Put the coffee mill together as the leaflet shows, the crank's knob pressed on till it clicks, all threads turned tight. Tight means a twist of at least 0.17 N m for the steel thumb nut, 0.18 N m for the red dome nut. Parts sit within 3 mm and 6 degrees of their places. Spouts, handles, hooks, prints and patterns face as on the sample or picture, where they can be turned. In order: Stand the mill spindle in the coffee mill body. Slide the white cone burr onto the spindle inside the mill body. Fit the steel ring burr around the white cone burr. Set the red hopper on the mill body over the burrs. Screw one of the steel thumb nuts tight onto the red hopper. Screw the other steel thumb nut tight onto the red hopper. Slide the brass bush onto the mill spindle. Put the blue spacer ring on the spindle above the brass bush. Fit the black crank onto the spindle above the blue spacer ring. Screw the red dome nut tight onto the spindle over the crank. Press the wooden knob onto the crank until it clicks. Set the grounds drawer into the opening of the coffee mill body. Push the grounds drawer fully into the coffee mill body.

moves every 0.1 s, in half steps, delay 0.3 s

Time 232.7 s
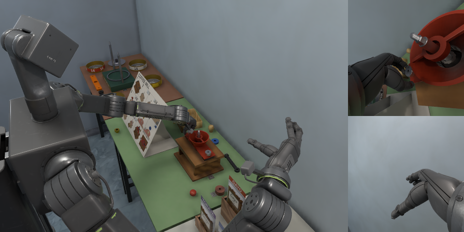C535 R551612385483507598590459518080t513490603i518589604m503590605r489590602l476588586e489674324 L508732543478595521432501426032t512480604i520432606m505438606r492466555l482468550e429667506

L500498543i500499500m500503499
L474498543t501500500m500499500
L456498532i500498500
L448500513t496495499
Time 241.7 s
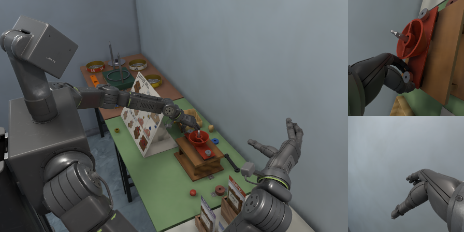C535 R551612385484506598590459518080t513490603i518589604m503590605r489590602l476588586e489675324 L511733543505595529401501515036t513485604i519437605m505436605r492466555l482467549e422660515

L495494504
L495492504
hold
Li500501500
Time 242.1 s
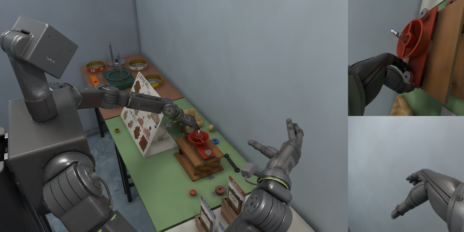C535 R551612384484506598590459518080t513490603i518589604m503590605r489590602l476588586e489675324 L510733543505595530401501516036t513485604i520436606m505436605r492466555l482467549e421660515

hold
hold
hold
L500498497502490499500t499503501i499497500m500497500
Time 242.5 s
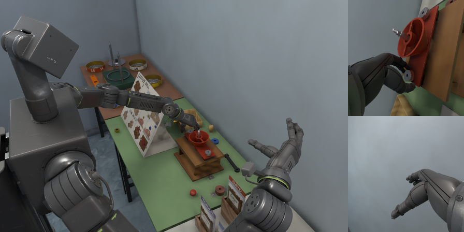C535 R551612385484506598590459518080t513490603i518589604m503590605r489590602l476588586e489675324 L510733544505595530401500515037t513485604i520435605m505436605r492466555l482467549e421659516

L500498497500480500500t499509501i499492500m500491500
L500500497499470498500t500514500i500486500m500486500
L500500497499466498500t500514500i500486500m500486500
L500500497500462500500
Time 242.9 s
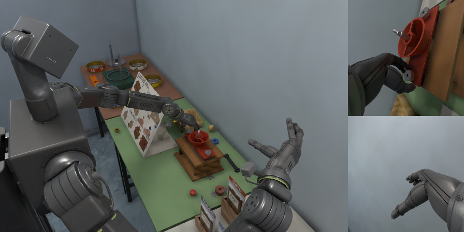C535 R551612385484506598590459518080t513490603i518589604m503590605r489590602l476588586e489675324 L510732544504595530401500513039t513487604i520434605m505435605r492466555l482467549e421659516

L500498497500462500500
L502498499500462500500t500502500
L502498499500462500500
L502500499500462500500
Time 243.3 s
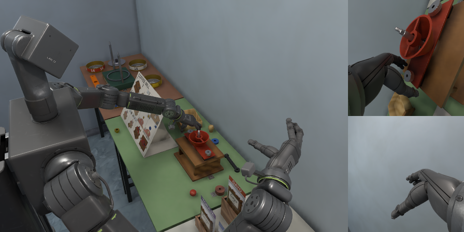C535 R551612385484506598590459518080t513490603i518589604m503590605r489590602l476588586e489675324 L510733544499595530400500495069t513501605i520420606m505420605r492466555l482467549e421660515

L502500499500462500500
L502500499500464500500
L500498500502466499500
L499498498502476499500
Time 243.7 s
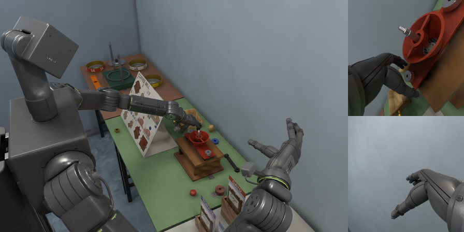C535 R551612385484506598590459518080t513490603i518589604m503590605r489590602l476588586e489675324 L511733544493596528403500475071t513503605i520419606m505419605r492466555l482467549e422662513

hold
L499504498
L497512500
L497518500
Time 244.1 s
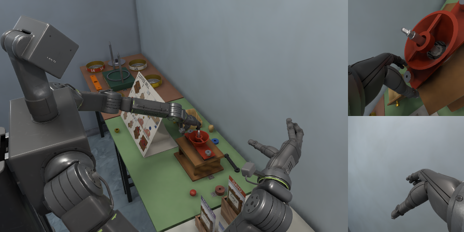C535 R551612385484506598590459518080t513490603i518589604m503590605r489590602l476588586e489675324 L511733544488596527409500460071t513503605i520419606m505419605r492466555l482467549e424664511

L499518498
hold
L499506498
hold
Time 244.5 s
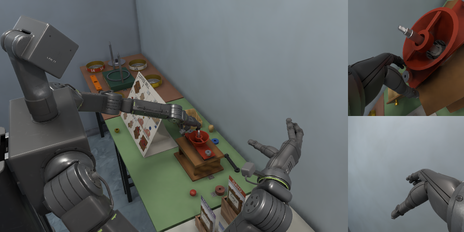C535 R551612385484506598590459518080t513490603i518589604m503590605r489590602l476588586e489675324 L511735544488596527409500458071t513503605i520419606m505419605r492466555l482467549e425665510

Lt500498500i500502500m500503500
Lt500496500i500504500m500505500
hold
Lt500496500i500504500m500505500
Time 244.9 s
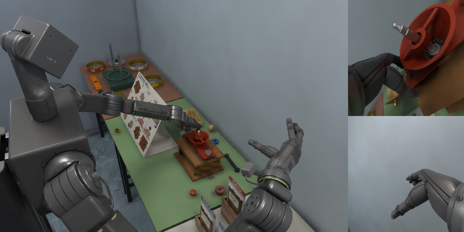C535 R551612385484506598590459518080t513490603i518589604m503590605r489590602l476588586e489675324 L511736544488596527409500458070t513502605i520420606m505420605r492466555l482467549e426666509

Lt500496500i500504500m500505500
Lt500496500i500504500m501500500
Lt500496500i500499500
L496498498t500496500m500499500
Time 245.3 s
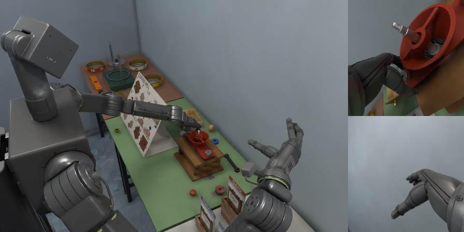C535 R551612385484506598590459518080t513490603i518589604m503590605r489590602l476588586e489675324 L511736544488596527409500458061t513498605i520424606m505424605r492466555l482467549e426666509

Lt500490500i500506500m500506499r500500499
Lt501478498i499513500m499514498r500500497l501500498
Lt502468494i499519499m500519497
hold
Lt502467493i499518499m500519497r500500498l500500498
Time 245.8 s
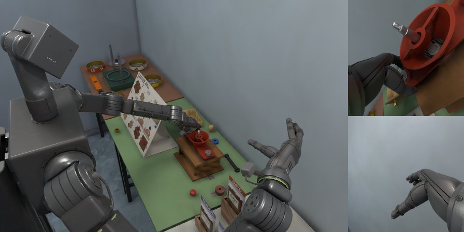C535 R551612385484506598590459518080t513490603i518589604m503590605r489590602l476588586e489675324 L511736544488596527409501458057t513494605i520425605m505424605r492466555l482467549e426666509

Lr500500498
Li499518498r500500498l500500498
L497500500r500500498l501499498
L496500501
L494498502r500500498l500499498
hold
L494498505
Lr500499499l500499499
hold
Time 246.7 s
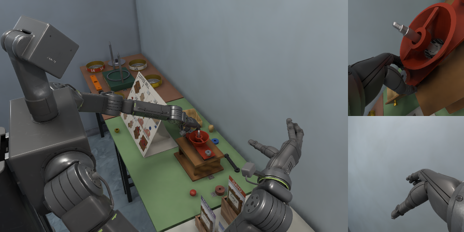C535 R551612385484506598590459518080t513490603i518589604m503590605r489590602l476588586e489675324 L511736544488596527409501458054t513493605i520426605m506426605r492466549l482466544e426666509

hold
L496500501t501475496i498513499m499514498
L497500497t500491500i499505500m500505500
Lt500501500i500499500m500499500
L497498497t500501500i500499500m500499500
L497490497t500502500i500498500m500498500
L497482497500502500500t499496500i499503500m499503500r500501508l500502507
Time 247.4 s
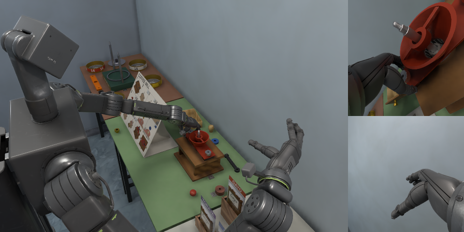C535 R551612384484506598590459518080t513490603i518589604m503590605r489590602l476588586e488675324 L511736544488596527409501459056t513494605i520426605m506425606r492465548l482465543e426666509

L497478497500512500500t500483499i499509500m499509499r500501506l501502506
L497480497500522500500t501472496i499515500m499515498r500500502l500501503
L497486497500530500500t502473495i499516500m500512498l500500498
L497492497500532500500i499513499m500510498
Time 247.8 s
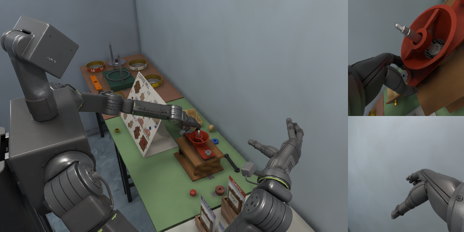C535 R551612385483506598590459518080t513490603i518589604m503590605r489590602l476588586e489675324 L511735544488595527409500459057t513494605i520424605m506425605r492466551l482466546e425665510

L499494498499532498500t501481494i499515497m500512498r500500498l501499498
L502494499499532498500t501480493i500512497m500512498r500500498l501499498
L502494499499530498500t499487496i500508498m500506499
L500492497500528500500t498494498i500502500m500502500r500500498l500500498e501482510
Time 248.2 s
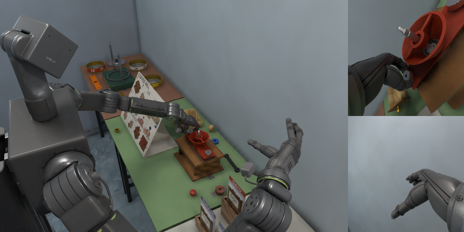C535 R551612385483506598590459518080t513490603i518589604m503590605r489590602l476588586e489675324 L510733543492595529404500473023t515475603i519440605m505439603r492466551l482467546e423664512

L500492497500520500500t496497499i500499500m500500501r499500498
L500494497t496498500i500498501m500499501r499499498l500499499
Lt496499500r499499500
Lt497500500m500499500r500499501l500500501
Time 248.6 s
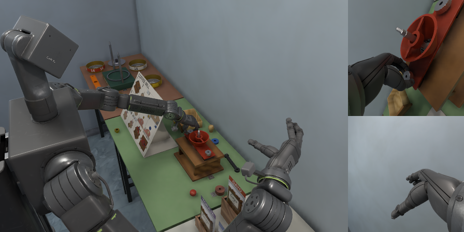C535 R551612385484506598590459518080t513490603i518589604m503590605r489590602l476588586e489675324 L511733543496596529401500488022t516477604i519442605m505442604r492466549l482466544e421662514

Lt498500500r500500502l500501502
Lt499497499m500500499r500501503l500501503
Lt500488497i500505499m500505499
Lt501478493i499510497m500510497r500500501l501500500
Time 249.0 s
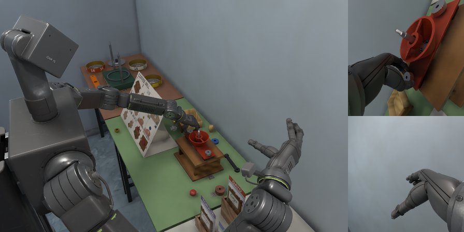C535 R551612384484506598590459518080t513490603i518589604m503590605r489590602l476588586e488674324 L511733543497596529400500491026t514479604i519441605m505440605r491465549l482465544e422661514

Lt502473490i499512496m500511496r500499498l500500498
Lm500511496
Lt502473489i499511497m500513495
Lr500499498l500499499
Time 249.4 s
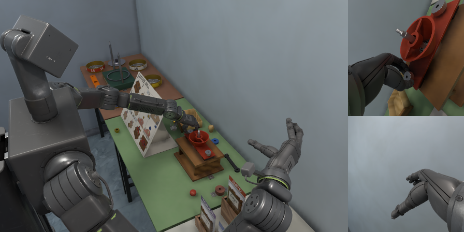C535 R551612385484506598590459518080t513490603i518589604m503590605r489590602l476588586e488674324 L511733543497596529400500491021t514477604i519444604m505442604r491465551l482466546e421661514

L500498500500494500500
L502498499500486500500r500499498l500499499
L502498499500474500500
L502498499500464500500
L502498499502458499500
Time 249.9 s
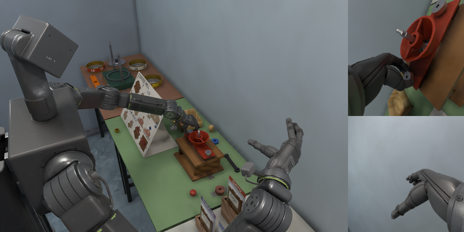C535 R551612385484506598590459518080t513490603i518589604m503590605r489590602l476588586e488674324 L511733543497596529400500490020t514476604i520445604m506443604r491464548l481465544e422661514

L501498502502454499500
L501498502502452499500
L501498502502452499500
L500498503502452499500
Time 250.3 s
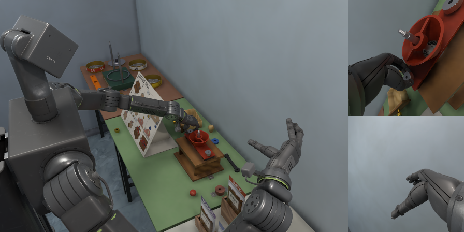C535 R551612385484506598590459518080t513490603i518589604m503590605r489590602l476588586e488674324 L511733543492596528404500473019t513476604i520446604m506442604r491464547l481465543e423662513

L500496503500452500500t507472488i498508498m498514495
L498496504500452500500
L498496504500452500500
L497498505502458499500t510472488i499506498
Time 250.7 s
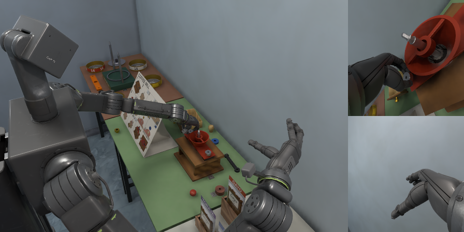C535 R551612384484506598590459518080t513490603i518589604m503590605r489590602l476588586e488674324 L511733542485596526413500450019t509476604i520448604m506442604r491464547l481465543e426665510

L497498505502464499500
hold
L495498504500486500500
L496498501t505474489i498510497m500515494
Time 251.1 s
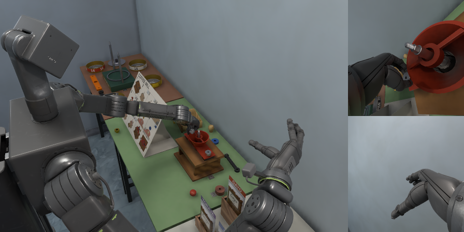C535 R552612384484506598590459518080t513490603i518589604m503590605r489590602l476588586e488674324 L512733543480596521427500432018t511476604i520447604m505442605r491464547l481465543e431666506

hold
hold
Lt501475489i498511496
Lt501481493i498508497m500511496
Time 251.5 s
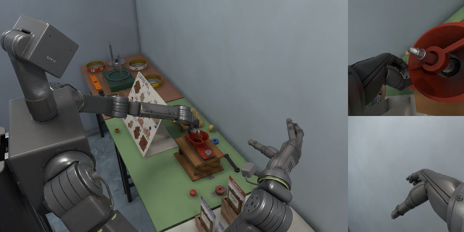C535 R551612384484506598590459518080t513490603i518589604m503590605r489590602l476588586e488674324 L511732543479596520432500426018t517474604i520445605m504442605r491464547l481465543e433666505

Lt500493498i499503499m500504499
Lt500501500i500499500m500499500
Lt500501500m500499500
Lt501501500i500499500m500499500
Lt501502500i500498500m500498500
Lt500507500i500494500m500495500r500501501l500500501
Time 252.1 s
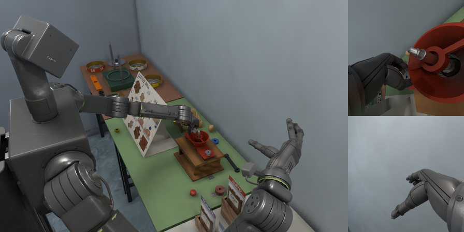C535 R551612384484506598590459518080t513490603i518589604m503590605r489590602l476588586e488674324 L511732543479596520433500426021t516476604i520444605m504441605r491464547l481465543e433666504

Lt498508500i500493500m501494500r500500503l500500502
Lt497506500i500495500m501497500r500501504l500501503
Lt497503500i500499500m501501500r500503504l501502505
Lt497501500r500502505
L499498498l501500502
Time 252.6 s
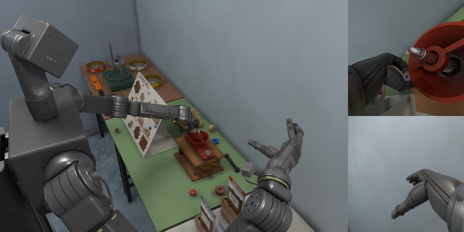C535 R551612385484506598590459518080t513490603i518589604m503590605r489590602l476588586e488674324 L511732543479596520433500426032t517482604i520438605m504436605r492464548l481465544e433666504

L500500497l500500501
L500504497r500500502l500500501
L499510498
L497510500
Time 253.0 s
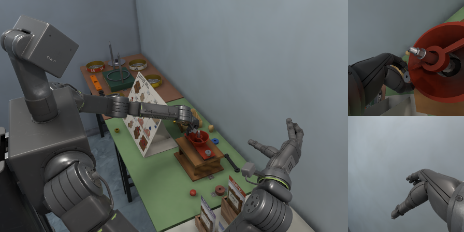C535 R551612385484506598590459518080t513490603i518589604m503590605r489590602l476588586e488674324 L511732543479596520433500426035t513485604i520437605m505437605r492466554l482467548e433666504

L496506501
L494504502l501500501
L493504504i500499501
L492504506
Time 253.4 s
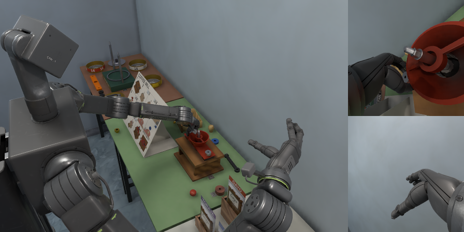C535 R551612384484506598590459518080t513490603i518589604m503590605r489590602l476588586e488674324 L512733543479596520433500426035t513485604i520437605m505437605r492466555l482467549e434666504

L492504506
hold
L494504505
L494498505
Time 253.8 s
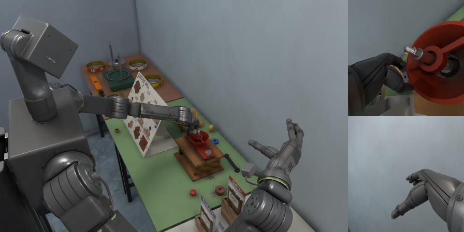C535 R551612384484506598590459518080t513490603i518589604m503590605r489590602l476588586e488674324 L511733543479596520433501426035t513485604i520438605m505437605r492466556l482467550e434666504

L493492504i500498500
hold
hold
Li500501500
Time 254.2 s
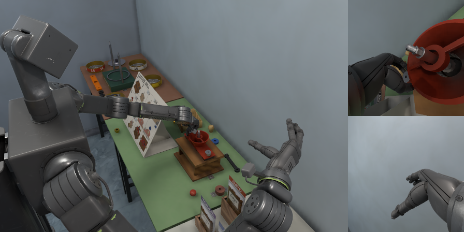C535 R551612384484506598590459518080t513490603i518589604m503590605r489590602l476588586e488674324 L511733543479596520432501426035t513485604i520438606m505437605r492466556l482467550e434666504

hold
hold
hold
L499498498500508500500t500503501i500497500m500497500
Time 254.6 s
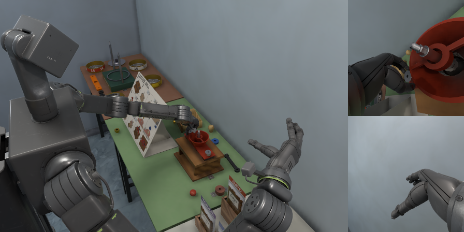C535 R551612385484506598590459518080t513490603i518589604m503590605r489590602l476588586e488674324 L511733544479596520433500426036t513485604i520436605m505437605r492466556l482467550e433666505

L499498498500518500500t500508501i500491500m500491500
L496500498500526500500t500514500i500486500m500486500e485494516
L496500498500530500500t500515500i500485500m500485500
L496500498500530500500
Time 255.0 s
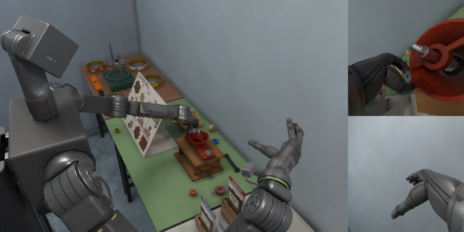C535 R551612385484506598590459518080t513490603i518589604m503590605r489590602l476588586e488674324 L511732544479596520431500427038t513486605i520436606m505435605r492466556l482467550e433666505

L497500500500530500500
L499500498500530500500
L499500498500530500500
L497498497500530500500
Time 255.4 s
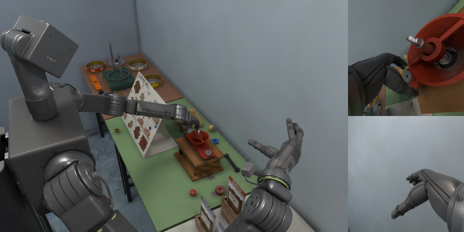C535 R551612385484506598590459518080t513490603i518589604m503590605r489590602l476588586e488674324 L511733544482596523421500439069t513502605i520420606m505420605r492466556l482467550e429665507

L497498497500528500500
L496498498500520500500
L497500500
L497506500
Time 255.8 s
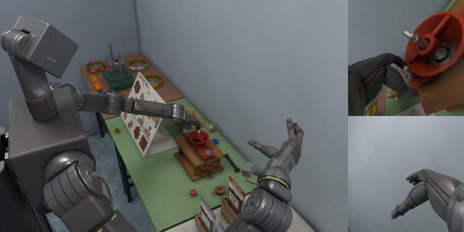C535 R551612385484506598590459518080t513490603i518589604m503590605r489590602l476588586e488674324 L511733543486595526412500452071t512503605i520419606m505419605r492466556l482467550e427665509

L497512500
L499516498
L499516498
L497512500
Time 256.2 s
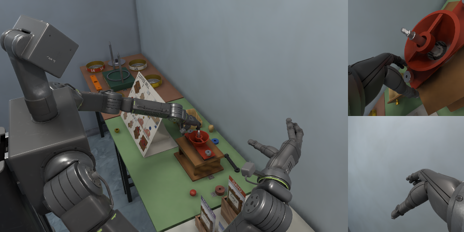C535 R551612385484506598590459518080t513490603i518589604m503590605r489590602l476588586e488674324 L511733544487595527409500458071t512503605i520419606m505419605r492466556l482467550e425664510

hold
hold
Lt500498500i500502500m500503500
Lt500496500i500504500m500505500
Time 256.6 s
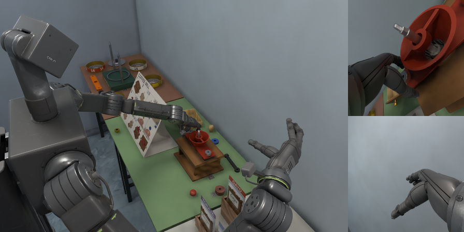C535 R551612385484506598590459518080t513490603i518589604m503590605r489590602l476588586e488674324 L511736544487595527409500458071t512503605i520419606m505419605r492466556l482467550e426665509

L497498497
Lt500497500i500504500m500505500
Lt500497500i500504500m500505500
Lt500497500m500500499
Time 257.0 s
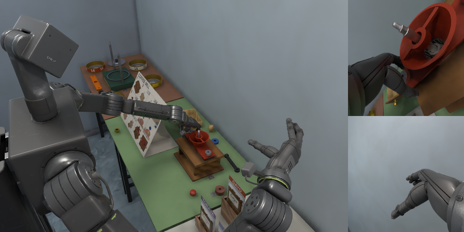C535 R551612385484506598590459518080t513490603i518589604m503590605r489590602l476588586e488674324 L511736544487595527409500458065t513500605i520422606m505422605r492466556l482467550e426665509

Lt500497500i500499500m500499500
Lt500497500i500498500m500499500
Lt500497500
Lt500497500
Lt500497500
Lt500501500
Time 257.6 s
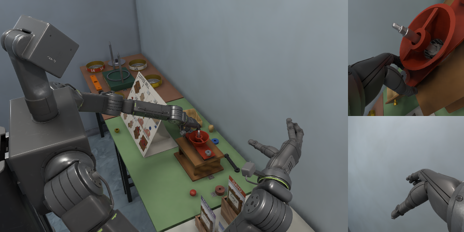C535 R551612385484506598590459518080t513490603i518589604m503590605r489590602l476588586e488674324 L511736543487595527409500458060t513495605i520423606m505423605r492466556l482467550e426666509

Lt500487499i500507500m500507499r500500499l500500499
Lt502473496i499514500m500514498r500500497l500500498
Lt503464491i499518499m500518497
Ll500500498
Lt503463490i499519498m499520496r500500498l501500498
Lr500500498
Lr500500498l500500498
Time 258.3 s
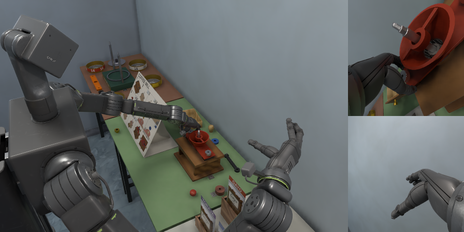C535 R551612385484506598590459518080t513490603i518589604m503590605r489590602l476588586e488674324 L511736543487595527409500458055t513492605i520425605m505425605r492466554l482467548e426666509

L498498501m500519497r500500498l500500498
L497498503
L495498504r500500498l500500498
L494500505
L494500505
L495500507t502463490r500499499l500499499
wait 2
